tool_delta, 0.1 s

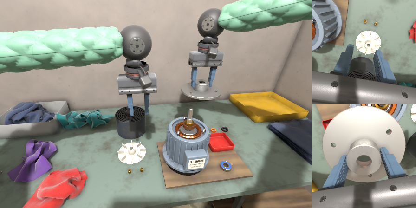R 180 232 559, 0 100 -1, -99 -1 -14, 58. L -56 272 424, 0 100 0, -99 0 -14, 38. Camera 568, 0 50 86, 100 0 0

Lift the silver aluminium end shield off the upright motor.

R458466501500499500490 L494450481500500500512
